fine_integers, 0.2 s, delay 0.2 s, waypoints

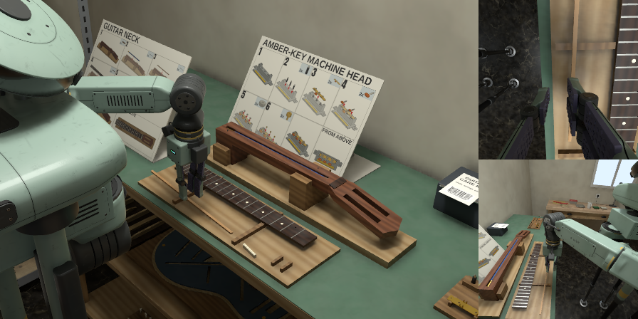R 536 109 939, 0 5 -100, 100 -2 0, 22. Base. Camera -161 -802 1718, 58 62 -52, 73 -68 0
53611,10947,93910,-22140,-21786,-609,2200,0,0,0

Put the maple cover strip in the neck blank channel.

54318,10972,92410,-22112,-21767,-540,2200,9,-48,-5
